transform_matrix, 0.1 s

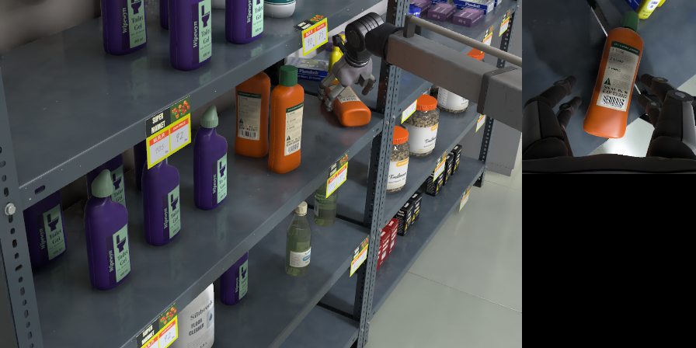R 375 -1033 863, -5 -55 -83, -94 -25 22, 91, tips 19 -54 147, 18 53 147, -18 54 147, -18 -53 147. Camera 993 612 1617, -21 -84 -49, -97 23 3
matrix: 0.333 -0.942 -0.045 0.375 -0.796 -0.255 -0.548 -1.033 0.505 0.219 -0.835 0.863; gripper: 0.091; thumb: 0.019 -0.054 0.147; index: 0.018 0.053 0.147; middle: -0.018 0.054 0.147; ring: -0.018 -0.053 0.147

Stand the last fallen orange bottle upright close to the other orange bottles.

matrix: 0.247 -0.965 -0.085 0.370 -0.848 -0.173 -0.500 -1.042 0.468 0.196 -0.862 0.856; index: 0.018 0.054 0.147; ring: -0.018 -0.054 0.147
